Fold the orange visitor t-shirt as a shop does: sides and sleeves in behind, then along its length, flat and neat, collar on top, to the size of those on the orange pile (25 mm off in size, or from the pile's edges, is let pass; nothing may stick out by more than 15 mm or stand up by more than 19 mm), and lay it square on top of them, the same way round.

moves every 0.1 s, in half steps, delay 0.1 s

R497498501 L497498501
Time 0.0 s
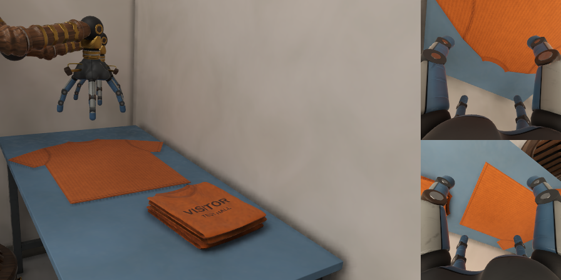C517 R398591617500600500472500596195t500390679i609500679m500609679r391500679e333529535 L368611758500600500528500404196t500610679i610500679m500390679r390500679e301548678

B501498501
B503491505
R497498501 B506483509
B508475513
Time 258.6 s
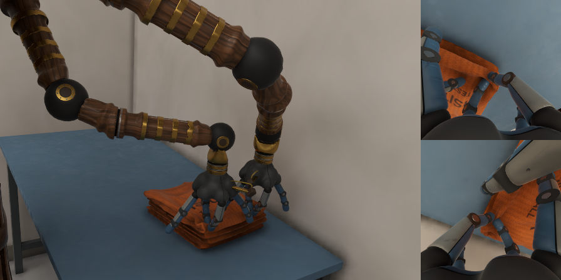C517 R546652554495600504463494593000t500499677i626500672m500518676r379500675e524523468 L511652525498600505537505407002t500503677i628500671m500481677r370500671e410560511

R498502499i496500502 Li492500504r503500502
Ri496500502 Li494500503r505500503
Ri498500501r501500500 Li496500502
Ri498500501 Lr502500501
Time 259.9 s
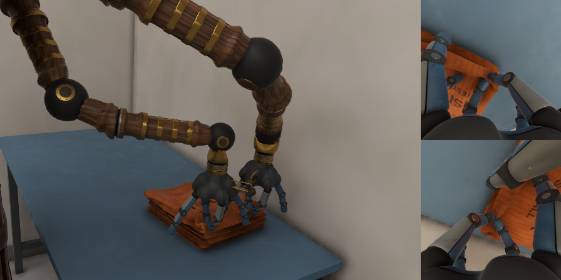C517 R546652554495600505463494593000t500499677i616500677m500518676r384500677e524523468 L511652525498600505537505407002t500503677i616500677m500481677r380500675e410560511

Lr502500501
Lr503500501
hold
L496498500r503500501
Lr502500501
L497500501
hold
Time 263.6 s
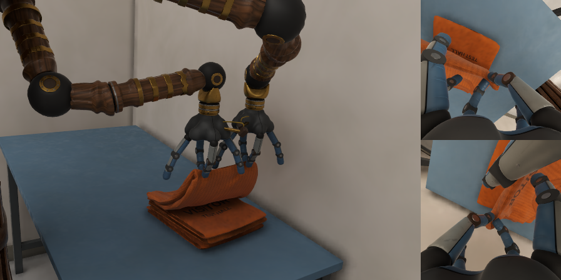C517 R538611563500600499467501594000t500499677i616500677m500518676r384500677e532498468 L503611535501600499533499406001t500503677i616500677m500482677r384500677e406553496

R470446527e502476518 L470446527e513470477
R470448529500502500500e501480520 L468446528
R468450528e501478520 L467450530e512486492
R468452528e500478522 L468452528502502501500e516470480
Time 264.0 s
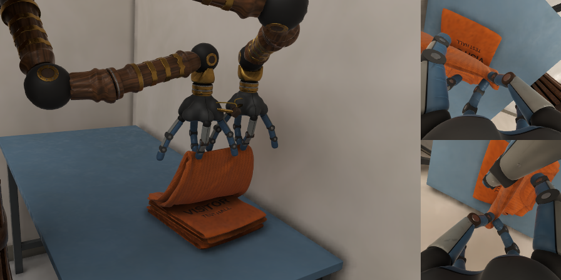C517 R531598570500600500467500595000t500499677i616500677m500518676r384500677e533490473 L496598542501600499533499406001t500503677i616500677m500482677r384500677e406548490

R470454529e500480523 L468454528e515470482
R468456528e497482525 L467456530e514484497
R465456531e497482525 L465456531e516484497
R462454533e496482526 L462454533e521468484
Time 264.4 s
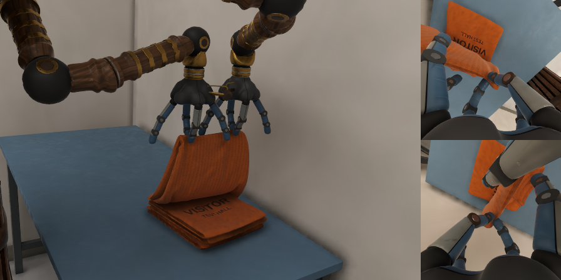C517 R526589575500600500467500595000t500499677i616500677m500518676r384500677e533486477 L490589547501600500533499405002t500503677i616500677m499482677r384500677e407544487

R459454534502502501500e496482528 L457454533501502503500e519472488
R457454533 L455454534
R457454533 L454456536e517486500
R453458533 L453460538e523468490
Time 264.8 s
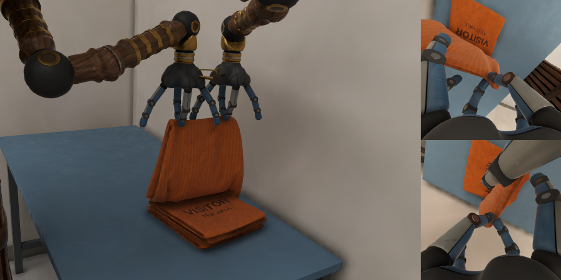C517 R518579583500600501468499595000t500499677i616500677m500518676r384500677e532482483 L482579555501600500532500405002t500503677i616500677m499482677r384500677e409540485

R452462535500502500500 L452464537499502502500e524472494
R452466535 L450466537
R452472535500502500500 L449472538502502501500
R450478537e486492544 L451480539e519488507
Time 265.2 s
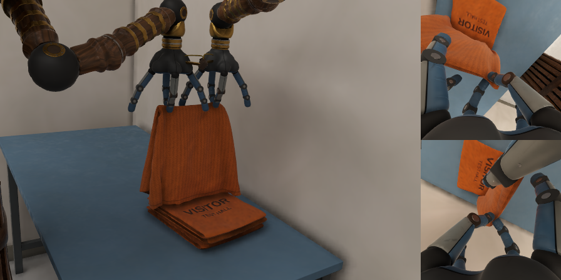C517 R506570591500600501469500595000t500499677i616500677m500518676r384500677e530478493 L470570564501600500531500405002t500503677i616500677m499482677r384500677e413536484

R452486537500502500500e485494546 L449488538499502502500e524474498
R450494535e483502545 L450492537e521486506
R449498534500502500500 L449498538
R450500537 L446500540502502501500
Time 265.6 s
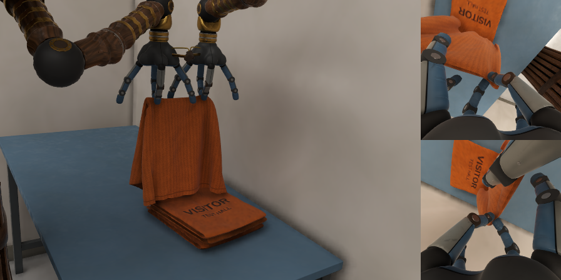C517 R497568598500600500471500596000t500499677i616500677m500518676r384500677e527476501 L461568571501600500529499404002t500503677i616500677m499482677r384500677e416533484

R447500538500502500500 L445500539
R445500537e475504548 L445502539499502502500e523498517
R447500538500502500500e475502548 L446502541499502502500e532482510
R450502537e474506546 L446502540e527492519
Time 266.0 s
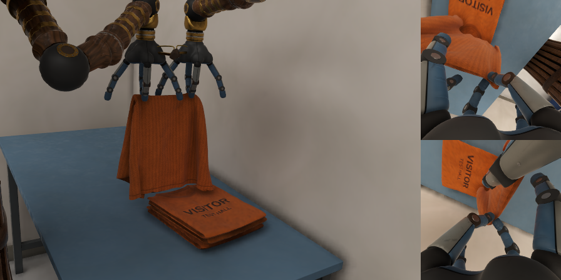C517 R486568607500600500472500596000t500499677i616500677m500518676r384500677e522478511 L449569580501600500528499404002t500503677i616500677m499482677r384500677e418535488

R450504535502502501500 L449504538502502501500e521510529
R452504535 L452504537e517518534
R455506534501504498500 L452508535499502502500
R457510533 L454512536499504502500
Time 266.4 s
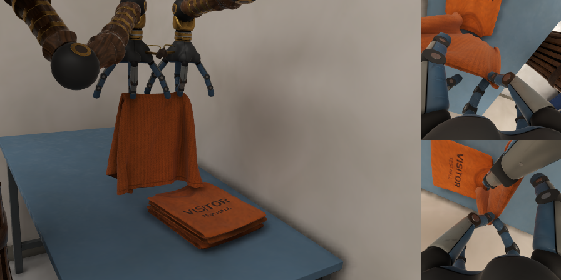C517 R475570616500600500474500597000t500499677i616500677m500518676r384500677e515479523 L437570590501600500526500403002t500503677i616500677m499482677r384500677e423537495

R458516531502502501500 L456518537
R461520530502502501500 L459520534502502501500
R463524529500504500500e469514535 L462524533
R467522526 L463524529500502500500
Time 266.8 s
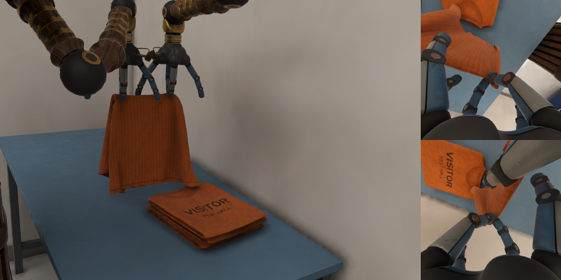C517 R466574623500600500476500597000t500499677i616500677m501518676r384500677e508483532 L428574598500600500524500403002t500503677i616500677m499482677r384500677e424542502

R479512516 L477514517
R492504503
L499498497
hold
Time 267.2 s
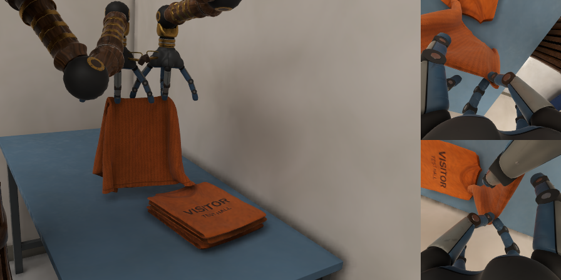C517 R462577627500600500477500597000t500499677i616500677m501518676r384500677e506484534 L424577602501600500523500403002t500503677i616500677m499482677r384500677e425544504

hold
hold
R497498497 L499498497
hold
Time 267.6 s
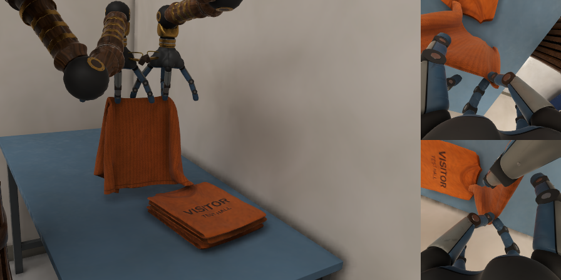C517 R463577626500600500477500597000t500499677i616500677m501518676r384500677e506484534 L424577602500600500523500403002t500503677i616500677m499482677r384500677e425544504

hold
hold
hold
hold
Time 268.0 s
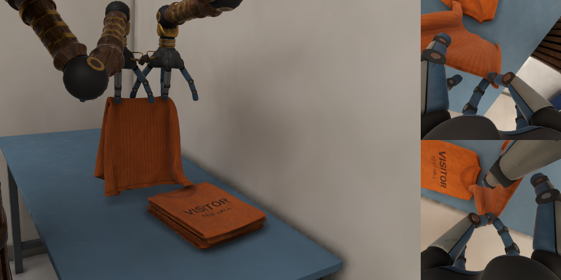C517 R463577626500600500477500597000t500499677i616500677m501518676r384500677e506484534 L424577602500600500523500403002t500503677i616500677m499482677r384500677e424544504

hold
L497498497
hold
hold
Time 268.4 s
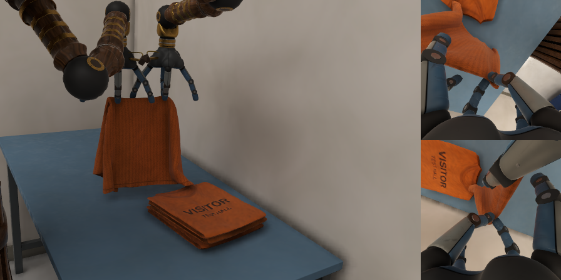C517 R463577626500600500477500597000t500499677i616500677m501518676r384500677e506484534 L424577601500600500523500403002t500503677i616500677m499482677r384500677e424544504

hold
hold
hold
hold
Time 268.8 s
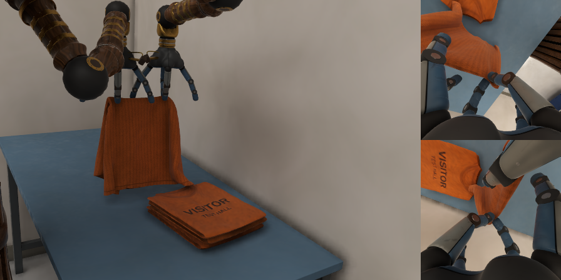C517 R463577626500600500477500597000t500499677i616500677m501518676r384500677e506484534 L424577601500600500523500403002t500503677i616500677m499482677r384500677e424544504

hold
hold
hold
hold
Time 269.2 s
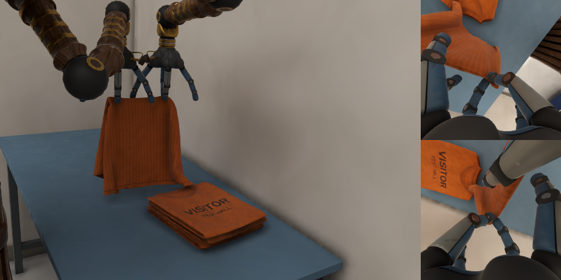C517 R463577626500600500477500597000t500499677i616500677m501518676r384500677e506484534 L424577601500600500523500403002t500503677i616500677m499482677r384500677e424544504

hold
hold
hold
hold
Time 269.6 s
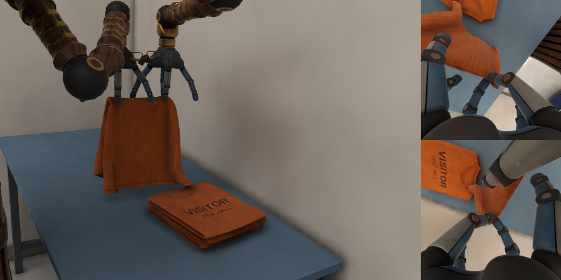C517 R463577626500600500477500597000t500499677i616500677m501518676r384500677e506484534 L424577601500600500523500403002t500503677i616500677m499482677r384500677e424544504

hold
hold
hold
hold
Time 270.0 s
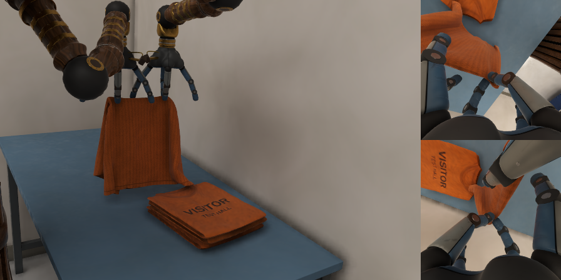C517 R463577626500600500477500597000t500499677i616500677m501518676r384500677e506484534 L424577601500600500523500403002t500503677i616500677m499482677r384500677e424544504

hold
hold
hold
hold
hold
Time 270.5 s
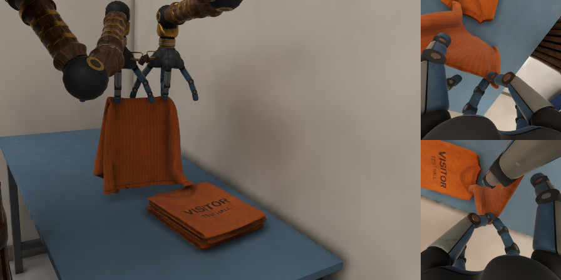C517 R463577626500600500477500597000t500499677i616500677m501518676r384500677e506484534 L424577601500600500523500403002t500503677i616500677m499482677r384500677e424544504

hold
hold
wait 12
R495508513 L495510513
R490518526 L492520527
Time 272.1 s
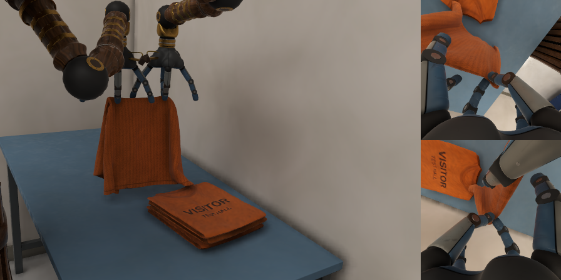C517 R463577626500600500477500597000t500499677i616500677m501518676r384500677e506484534 L424577602501600500523500403002t500503677i616500677m499482677r384500677e424544504

R488524532 L488524532
R488526532 L486526531
R487526529 L486526527
R484526524e472512524 L486526525
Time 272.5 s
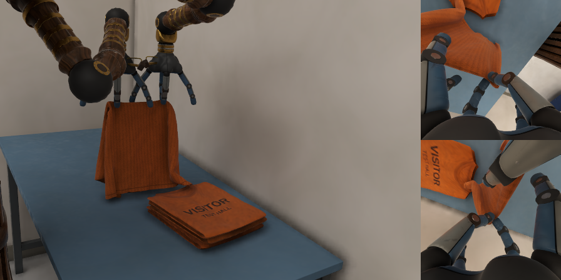C517 R460584634500600499477500597000t500499677i616500677m501518676r384500677e499490540 L422584610500600500523500403002t500503677i616500677m499482677r384500677e426548511

R485526522 L485526522e487530529
R485526522 L485528522e469544531
R483530521 L483530521e468542528
R482532519 L482532519500502500500e474534524
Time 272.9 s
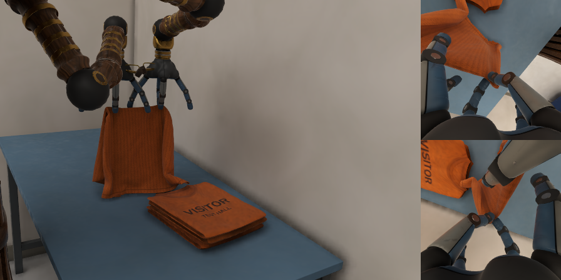C517 R457589639500600500477500597000t500499677i616500677m501518676r384500677e494491545 L419590615500600500523500403002t500503677i616500677m499482677r384500677e422554516

R483534517501502498500 L483534517e480526520
R482534514 L481534516e485520516
R480536514 L480534514e489516513
R480534514 L480534514e488514510
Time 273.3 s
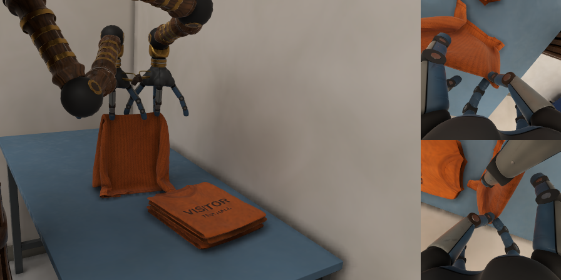C517 R453598644500600499478501598000t500499677i616500677m501518676r384500677e486496549 L415598619500600499522499403002t500503678i616500677m499482677r384500677e417560520

R481534512 L481534512e488512510
R482532513 L481532512e488512510
R481530512 L482530513e488514510
R481528510 L481528510e488514510
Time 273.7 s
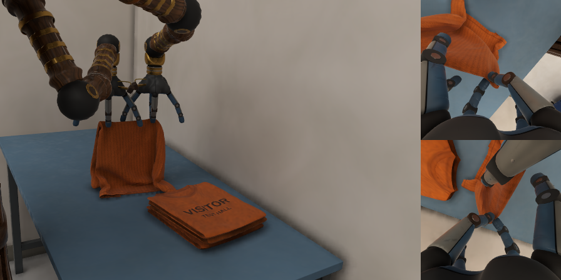C517 R449606647500600499478501598000t500499677i616500677m501518676r384500677e479501553 L411606623500600499522499402002t500503678i616500677m499482677r384500677e414563522

R481528510 L481526510e488512510
R484526509 L481526510e489512511
R483524506 L482526508e488514510
R482524508 L482524508e472522511
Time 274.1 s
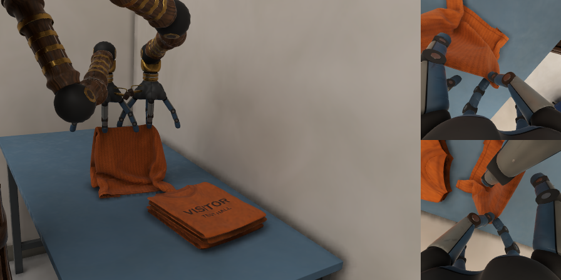C517 R445613650500600499478501598000t500499677i616500677m501518676r384500677e471506555 L407613626500600499522499402002t500503678i616500677m499482677r384500677e411565524

R482522508 L483522506e456528513
R483520506 L483522506e453528512
R489512502 L490512503e470518510
L496502499
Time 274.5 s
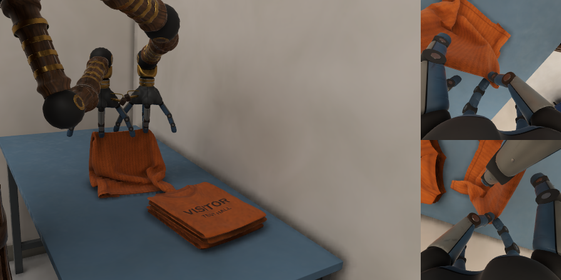C517 R441618653500600499478501597000t500499677i616500677m501518676r384500677e464509558 L403618628500600500522500402002t500503678i616500677m499482677r384500677e403571526

hold
hold
hold
hold
